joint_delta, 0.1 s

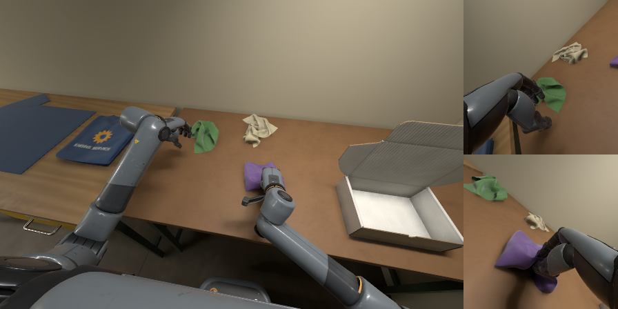R joints 6 30 -53 115 -29 -66 68, 500 -65 48, 34 0 -94, 94 0 34, 0, tips 16 37 125, 24 53 126, 6 53 126, -13 48 121. L joints 10 32 -4 115 33 -74 6, 589 283 149, 13 -4 -99, -96 26 -13, 41, tips 17 -18 124, 26 -75 124, 6 -76 125, -15 -75 121. Torso joints 713. Base. Head 9 49. Camera 127 12 625, 65 10 -75, 15 -99 0

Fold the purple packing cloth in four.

R460511485513443516530501t506535484i498480491m500488494r500500500 L500500500500500500500499t500500500i500500500m500500500r500500500 B500500500
